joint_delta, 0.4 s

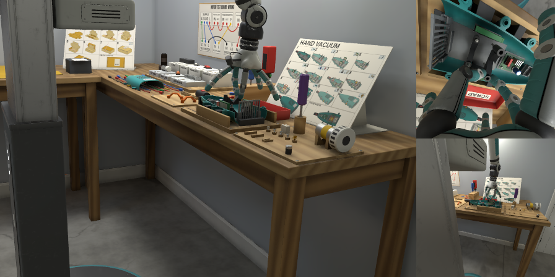R joints 8 47 106 11 31 -78, 547 -44 939, -5 11 -99, 50 86 7, 79, tips 0 -11 145, 110 -36 130, 8 12 148, -69 95 130, -111 -36 129. Torso joints 856. Base. Camera -221 -1229 1179, 46 84 -27, 88 -47 4

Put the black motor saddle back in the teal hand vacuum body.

R499526486500493500485t500504499i501500499m498494497r500500500l499500499 B500500500
